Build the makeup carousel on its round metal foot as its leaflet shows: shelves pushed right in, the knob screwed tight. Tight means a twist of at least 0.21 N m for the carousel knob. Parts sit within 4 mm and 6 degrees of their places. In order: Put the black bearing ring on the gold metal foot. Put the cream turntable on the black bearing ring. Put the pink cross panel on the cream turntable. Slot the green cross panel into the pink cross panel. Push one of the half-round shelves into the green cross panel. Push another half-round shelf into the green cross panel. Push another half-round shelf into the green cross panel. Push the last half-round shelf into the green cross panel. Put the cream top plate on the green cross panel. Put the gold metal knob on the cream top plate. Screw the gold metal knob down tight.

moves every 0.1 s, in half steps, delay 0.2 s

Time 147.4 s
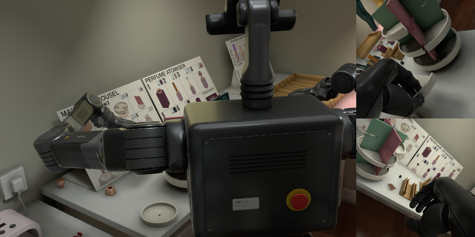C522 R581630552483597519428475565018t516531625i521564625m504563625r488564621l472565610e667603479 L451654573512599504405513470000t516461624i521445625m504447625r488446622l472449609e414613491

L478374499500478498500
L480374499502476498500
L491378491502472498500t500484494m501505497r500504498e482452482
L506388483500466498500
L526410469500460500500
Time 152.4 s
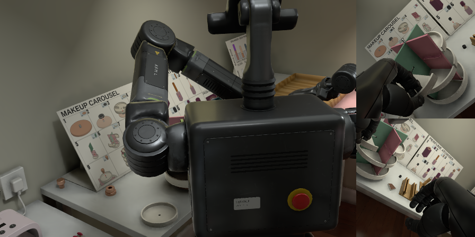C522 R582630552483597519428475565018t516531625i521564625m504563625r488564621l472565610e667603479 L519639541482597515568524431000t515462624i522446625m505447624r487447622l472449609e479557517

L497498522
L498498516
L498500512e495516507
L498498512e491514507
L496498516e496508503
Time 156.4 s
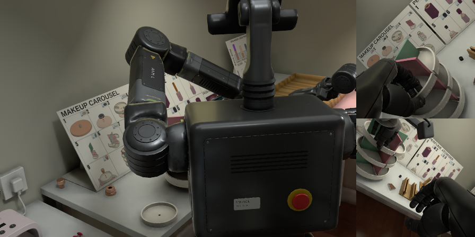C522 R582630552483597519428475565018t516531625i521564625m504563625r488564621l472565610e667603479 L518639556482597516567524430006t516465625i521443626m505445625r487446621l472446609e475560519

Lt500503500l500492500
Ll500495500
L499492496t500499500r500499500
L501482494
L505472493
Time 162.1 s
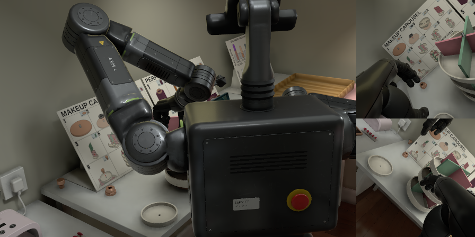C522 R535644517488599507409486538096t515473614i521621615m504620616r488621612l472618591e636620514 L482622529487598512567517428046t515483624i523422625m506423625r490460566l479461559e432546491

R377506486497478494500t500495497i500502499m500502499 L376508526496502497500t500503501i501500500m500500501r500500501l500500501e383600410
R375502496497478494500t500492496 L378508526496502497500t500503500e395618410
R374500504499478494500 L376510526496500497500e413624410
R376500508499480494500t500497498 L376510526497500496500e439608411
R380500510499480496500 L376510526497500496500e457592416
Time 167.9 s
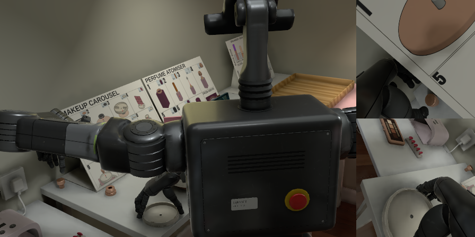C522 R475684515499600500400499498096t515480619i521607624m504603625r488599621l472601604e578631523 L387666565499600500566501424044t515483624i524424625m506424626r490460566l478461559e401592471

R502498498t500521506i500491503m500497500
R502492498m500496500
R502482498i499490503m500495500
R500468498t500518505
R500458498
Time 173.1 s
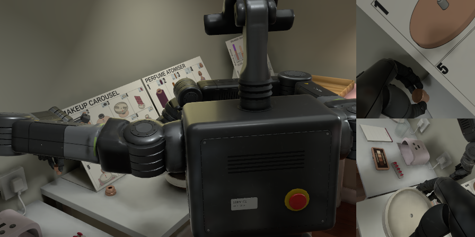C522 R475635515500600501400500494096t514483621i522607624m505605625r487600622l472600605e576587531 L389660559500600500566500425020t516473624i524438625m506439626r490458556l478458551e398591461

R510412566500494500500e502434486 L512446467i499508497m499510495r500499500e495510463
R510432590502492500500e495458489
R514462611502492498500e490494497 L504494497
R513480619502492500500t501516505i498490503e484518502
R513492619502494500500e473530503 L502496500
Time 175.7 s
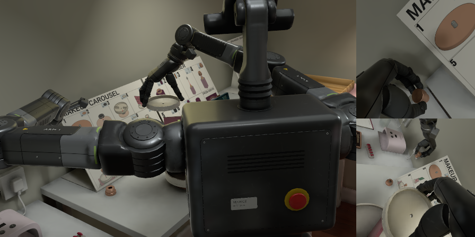C522 R480614572501600504402502481096t515483621i522606624m504604625r487599622l472600605e555580523 L392647551500600500566500424019t516473624i524439625m506440625r490457556l478458551e397592453

R563506482
R565506480e593504526
R565504480498500502500
R561504482t501516505i499491503m499496501
R550504484
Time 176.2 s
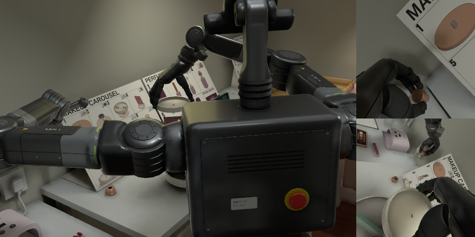C522 R491616569501600503402502481096t514483621i522606624m505604625r487599622l472600605e577582530 L392647551500600500566500424019t516473624i524439625m506440625r490457556l478458551e397592453

R536502491498500500500
R519502494
R508504497
R503504496
R502504498
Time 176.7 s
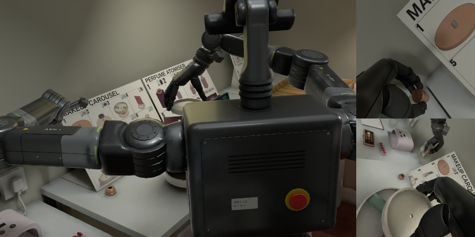C522 R500617567501600502402501481096t515482621i522607624m504604626r487599622l472600605e586583532 L392647551500600500566500425019t516473624i524439625m506440625r490457556l478458551e397592453

R502504498
R504506499
R502506498
R502506498
R503506496
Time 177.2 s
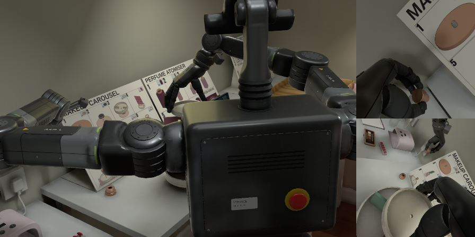C522 R500619567501600501402501481096t515482621i522607624m504604626r487599622l472600605e586584532 L392647551500600500566500425019t516473624i524439625m506440625r490457556l478458551e397592453

R503506496
Rm501496501
R502506498 L502498498
hold
hold
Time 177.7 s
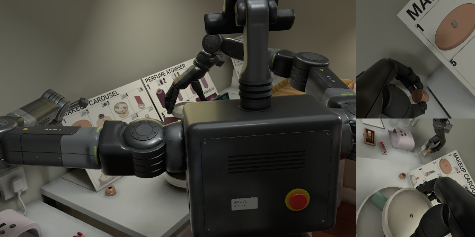C522 R500620567501600502402501481096t515482621i521607624m504604626r487599622l472600605e586585532 L392647551500600500566500424019t516473624i524439625m506440625r490457556l478458551e397592453

hold
R504498499
R504490499
R502482498 L502496498
R501476496
R503480496
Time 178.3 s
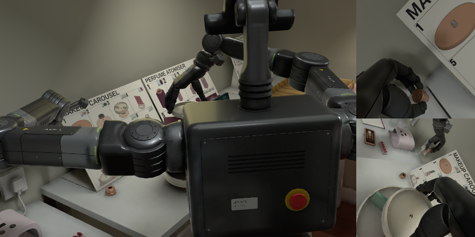C522 R500619567501600501402501481096t515482621i522607624m504604626r487599622l472600605e586584532 L392647551500600500566500425019t516473624i524439625m506440625r490457556l478458551e397592453

hold
hold
hold
R500500498498500502500
R498502498494500503500
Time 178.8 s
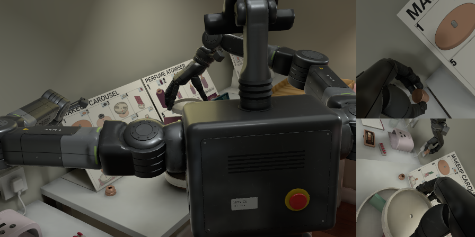C522 R500617567501600501402501481096t515482621i522607624m504604626r487599622l472600605e586583532 L392647551500600500566500425019t516473624i524439625m506440625r490457556l478458551e397592453

R499504496m501496500r499500500
R502506498
R504508499r501500500
R504508499
R503508496
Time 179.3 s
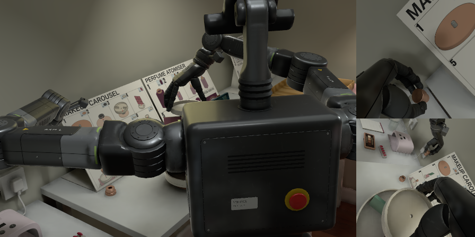C522 R500618567500600498402499481096t515482621i522607624m505604626r487599622l472600605e585585532 L392647551500600500566500425019t516473624i524439625m506440625r490457556l478458551e397592453

R502506498
R502508498
R502506498
hold
hold
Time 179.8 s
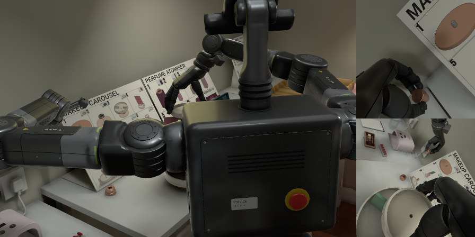C522 R500621567500600499402499481096t515482621i522607624m505604626r488599622l472600605e586586532 L392647551500600500566500424019t516473624i524439625m506440625r490457556l478458551e397592453

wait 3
R503496496
Lt500481494i498507498m500510495
hold
hold
R503502496
R503506496
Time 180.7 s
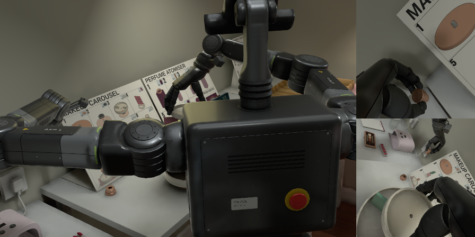C522 R500621567500600499402499481096t515482621i522607624m505604626r488599622l472600605e586586532 L392647551500600500566500425020t515473624i523438625m507439625r490457556l478458551e397592453

R502510498
R502508498
R502506498
hold
hold
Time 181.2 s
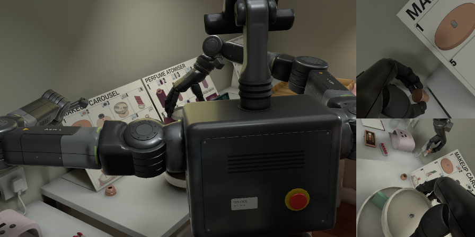C522 R500623567500600499402499481096t515482621i522607624m505604626r488599622l472600605e586588532 L392647551500600500566500425020t515473624i523438625m507439625r490457556l478458551e397592453

hold
Rt502516505i499491503m499496500r500499500
hold
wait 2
R503500496t500508503i499495502m500498500
Rt499500500i501500500m501500500
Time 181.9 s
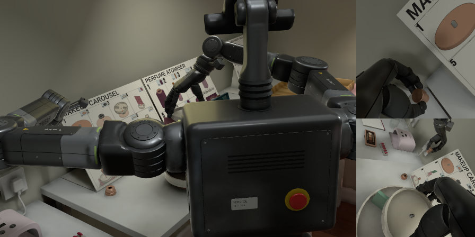C522 R500623567500600499402500481096t516481621i521607624m504604625r487599622l472600605e586588532 L392647551500600500566500425020t515473624i523438625m507439625r490457556l478458551e397592453

Rt500499500i500501500m500501500r500501500l500501500
Rt500499500i500502499m500502500r500502500l500502499
Rt500499499i500503498m500503499r500503500l500502499
R502498498t500497498i500503498m500503499r500504500l500503498
Rt500494496i500508495m500510495r500513496l500511492
Rt500492494i500512492m500511492r500515493l500516488
Rt500495496i500509494m500511493
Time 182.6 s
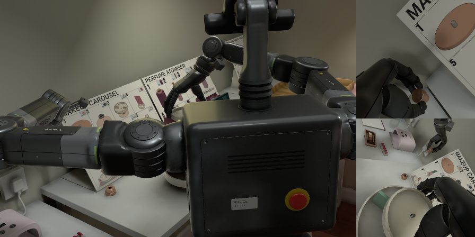C522 R500624567500600499402499481096t515477618i522612621m504609624r487605621l472603603e586588532 L392647551500600500566500424020t515473624i523438625m507439625r490457556l478458551e397592453

Rt498499498m500507495r500510494
Rt500501500l499504496
hold
R502490498i499500500e494488499
R502476498
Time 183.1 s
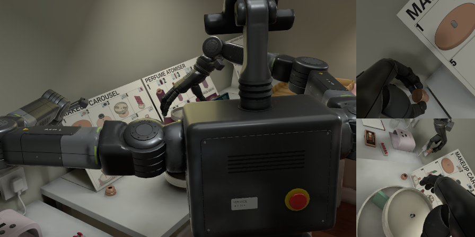C522 R500624567500600499402499481096t515473614i522620615m504621616r487621612l472616594e586588532 L392647551500600500566500425020t515473624i523438625m507439625r490457556l478458551e397592453

R502454498
R502436498
R502440498
R502462498
hold
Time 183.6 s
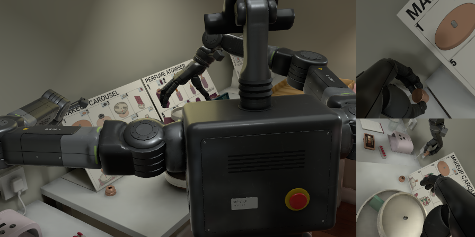C522 R500613567500600499402499481096t515473614i521621615m504621616r487622612l472615594e584582531 L392647551500600500566500425020t515473624i523438625m507439625r490457556l478458551e397592453

hold
Lt501482495i499507498m499512495
R510498497 L502488498
R542498500 L503450496
R582498503e572500501 L502406498500502500500
R608498504500500500500 L504376499
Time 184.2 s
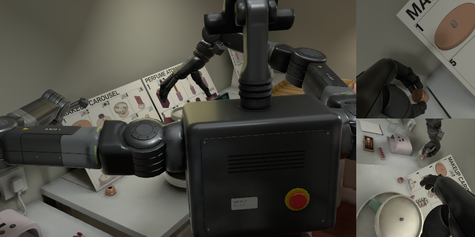C522 R500612567500600499402499481096t515473614i521621615m504621616r487622612l472615594e586582531 L392646551500600500566500425020t516473624i524438625m506439625r490457556l478458551e397592453

R616496505 L506370499500504502500
R612496505 L504372497500504502500
R608498504e580508486 L506374499500504500500e506466519
R608500504e579504480 L522378501500506500500
R610498504 L546388506500506500500
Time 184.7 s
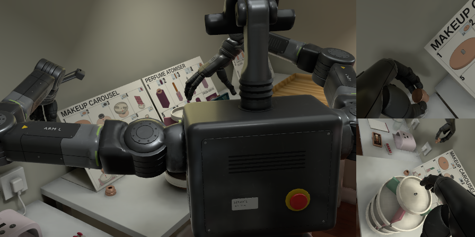C522 R525612569500600499402499481096t515473614i521621615m504621616r487622612l472615594e608584530 L392618551500600500564500423020t516473624i524438625m506439625r490457556l478458551e398587455

R612498505 L579414510500508502500
R610498504 L603442514500508502500
R610498504 L617468515500508502500
R604498504e556502473 L621486518500508500500
R570498501 L625496518498508500500
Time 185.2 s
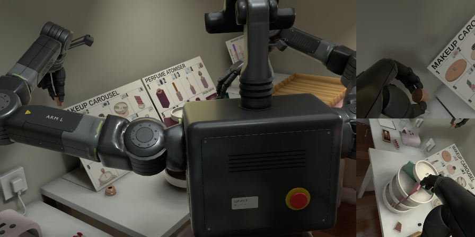C522 R551612570500600499402499481096t515473614i521621615m504621616r487622612l472615594e626586524 L407598553499600501559501419020t516473624i524438625m506439625r490457556l478458551e401578464

L625498516498508500500e527464552
R504496499 L625498516500508500500e533458555
R500498498 L623500516500508500500e535458553
L627498517500510500500
L625498516500510500500
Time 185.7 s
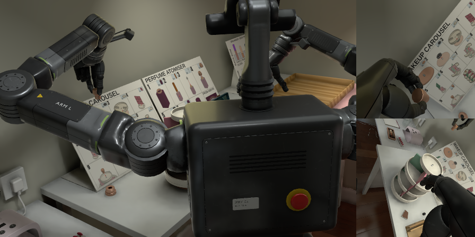C522 R562612571500600499402499481096t515473614i521620615m504621616r487622612l472615594e630586521 L437597558499600500554501416020t516473624i524438625m506439625r490457556l478458551e407569476

L627496519500508500500
L623498518500508500500e562464567
L623496518500508500500e566464563
L623498516500508500500e573466562
L623500514500508500500e577474562
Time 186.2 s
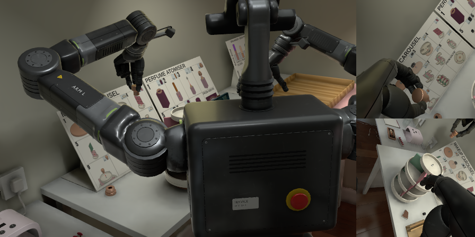C522 R562612571500600499402500481096t515473614i521620615m504621616r487622612l472615594e630586521 L466597563498600500548501412020t516473624i524438625m506439625r490457556l478458551e421561492

L623504516502510500500e581480561
L617520515502510500500e579490557
L601540513500508500500e570502552
L563566508500506500500e541520540
L526578503e513530526
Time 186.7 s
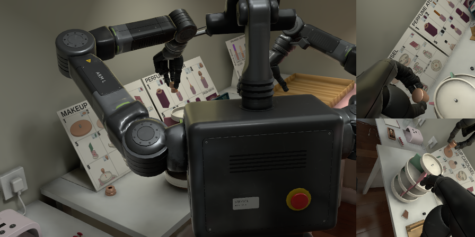C522 R563612571500600499402500481096t515473614i521620615m504621616r487622612l472615594e631586521 L495600567497600500541501409020t516473624i524438625m506439625r490457556l478458551e439557506

L502560498
L497526496
hold
L498498498
hold
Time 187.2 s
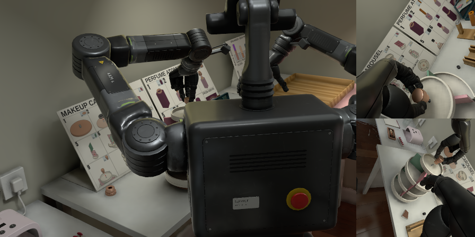C522 R562612571500600499402500481096t515473614i521620615m504621616r487622612l472615594e631586521 L501612568497600500540501408020t516473624i524438625m506439625r490457556l478458551e441561509

hold
L498498498
R496496497 L496498497
R496496497
hold
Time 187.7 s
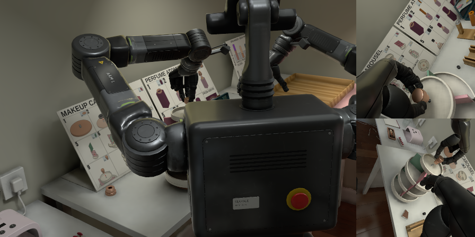C522 R563612571500600499402499481096t515473614i521620615m504621616r487622612l472615594e630586521 L501612568497600500539501408020t516473624i524438625m506439625r490457556l478458551e441561509

R498498498
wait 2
L496502497501500496500
L493506495501500494500
L493510495501500494500
L496510497
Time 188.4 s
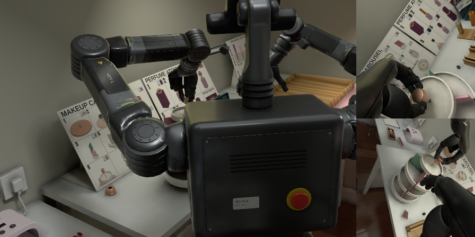C522 R562612571500600499402499481096t515473614i521620615m504621616r487622612l472615594e630586521 L500613568499600500540501408020t516473624i524438625m506439625r490457556l478458551e439562509

L498510498
L500508498
L500508498
L500508498
L500508498
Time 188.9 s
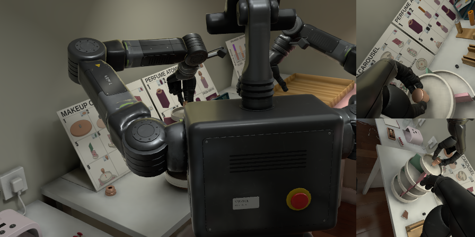C522 R562612571500600499402499481096t515473614i521620615m504621616r487622612l472615594e630586521 L500616568500600501540500408020t516473624i524438625m506439625r490457556l478458551e438563509

L498506498
L498504498
L498502498
hold
hold
Lt500491498i500503499m500506497
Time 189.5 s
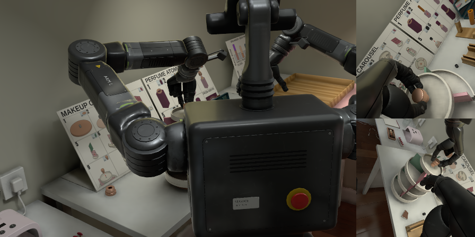C522 R562612571500600499402499481096t515473614i521620615m504621616r487622612l472615594e630586521 L500617568500600501539501408020t516474624i524438625m506439625r490457556l478458551e438564509

Lt500501500i500501500m500501500
Li500499500m500499500
Lt500501500i500498500m500498500
Lt500501500i500497500m500497500
Lt500502500i500497500m500497500
Lt500508500i500491500m500489500r500502503l500502503
Lt500509500i500489500m500488500r500501503l500501503
Lt499505500r500502506l501502505
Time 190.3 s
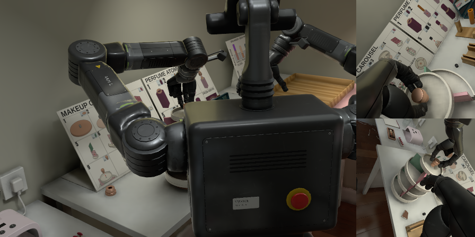C522 R562612571500600499402500481096t515473614i521620615m504621616r487622612l472615594e630586521 L500618568500600500539500408030t516478624i524433625m506433625r490457557l478458551e438564509

Lr500500504l501500503
Lr500500502l500500503
L500498498t500499500r500500502l500500502
L500490498r500500502
L500476498r500500502l501500501
L500456498r500500502l501500501
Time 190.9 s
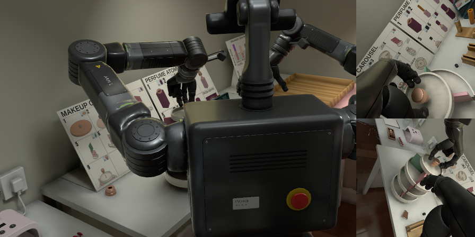C522 R562612571500600499402500481096t515473614i521620615m504621616r487622612l472615594e630586521 L500618568500600501539500408044t515483624i524424625m506424625r490459563l478460557e438564509

L499438496
L499440496l500501501e506472489
L498462498r500501501
Ll500501501
hold
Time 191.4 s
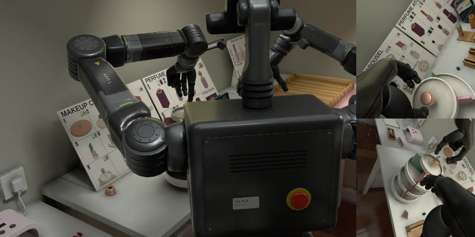C522 R562612571500600499402500481096t515473614i521620615m504621616r487622612l472615594e630586521 L500607568500600501539500408044t515483624i524424625m506424625r490459565l478461559e439559507

hold
R498454498 L500456498
R498410498 L501418496
R499376496 L501422496
R501388496e465442504 L499464494
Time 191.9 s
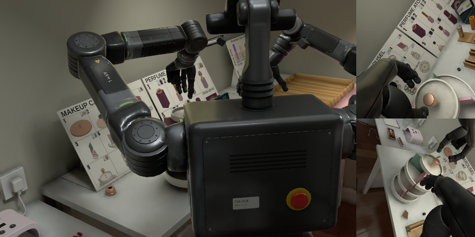C522 R562608571500600498402499481096t515473614i521620615m504621616r487622612l472615594e628582522 L500602568500600500540500408044t515483624i524424625m506424625r490460566l478461560e440557506

R498424498e476456499
R498468500
hold
hold
hold
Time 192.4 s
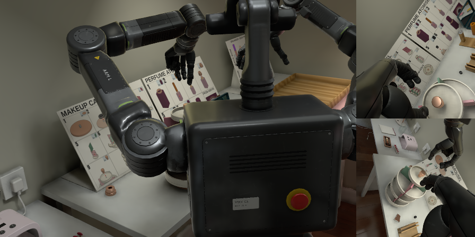C522 R562589571500600499402499481096t515473614i521620615m504621616r487622612l472615594e624574522 L500595568500600500539500408044t515483624i524424625m506424625r490460566l478461560e440555506

hold
hold
R499498496
hold
hold
L501498496
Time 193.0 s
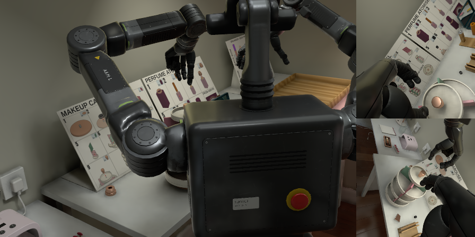C522 R562589571500600499402499481096t515473614i521620615m504621616r487622612l472615594e624574522 L500595568500600501540500408044t515483624i524424625m506424625r490460566l478461560e440555506

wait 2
B500499501
B500497506
B500493512
L500498498 B500489519
B501485526
B501481533
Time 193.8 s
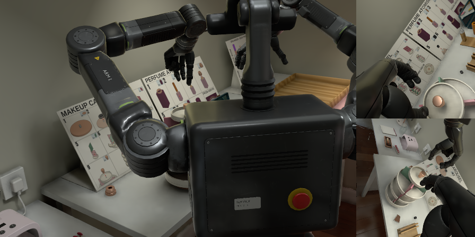C522 R561589571500600499402500478096t515473614i521620615m504621616r487622612l472615594e624574525 L498595567500600501542500409044t515483624i524424625m506424625r490460566l478461560e441555503

B501477539
R502498498 B501474545
B502471551
B502468556
B502465561
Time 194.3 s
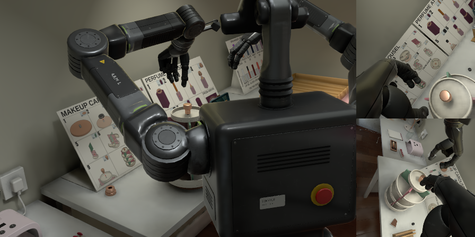C522 R554589575500600499406500465096t515473614i521620615m504621616r487622612l472615594e623574539 L493595562500600501554500416044t515483624i524424625m506424625r490460566l478461560e445555490

B502461566
B503459571
B504457575
B504455578
B504453582
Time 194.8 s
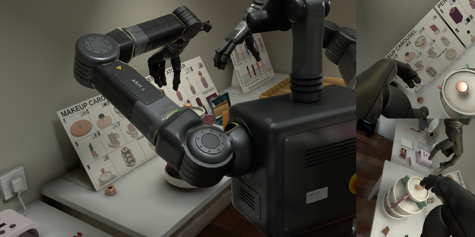C522 R542589579500600499417500444096t515473614i521620615m504621616r487622612l472615594e616574561 L485595553500600501572500430044t515483624i524424625m506424625r490460566l478461560e455555471

B504451585
B504450587
B504450586
B505449589
B505449589
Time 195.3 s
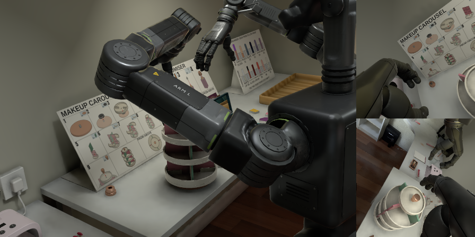C522 R525589580501600499437500422096t515473614i521620615m504621616r487622612l472615594e601574585 L479595538500600501589500455044t515483624i524424625m506424625r490460566l478461560e475556451

B505449590
B505448590
B505449588
B504450586
B504452584
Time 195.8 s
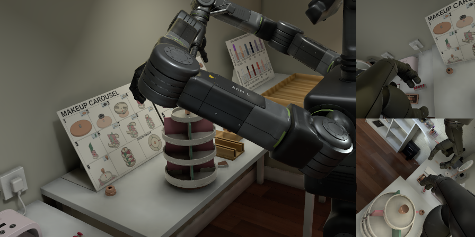C522 R507589576501600499465500406096t515473614i521620615m504621616r487622612l472615594e578574605 L476595521500600501599500485044t515483624i524424625m506424625r490460566l478461560e501556437

B504453582
B504455579
B503457576
B503459571
B503461568
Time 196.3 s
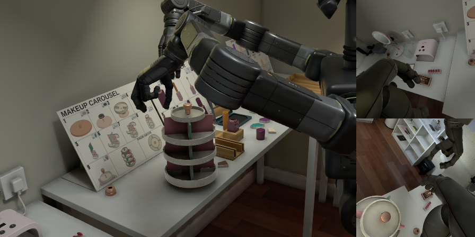C522 R493589567501600499494499400096t515473614i521620615m504621616r487622612l472615594e553574615 L479595506500600500599500515044t515483624i524424625m506424625r490460566l478461560e527556432

B503464562
B502468556
B501470552
B501474546
B501477539
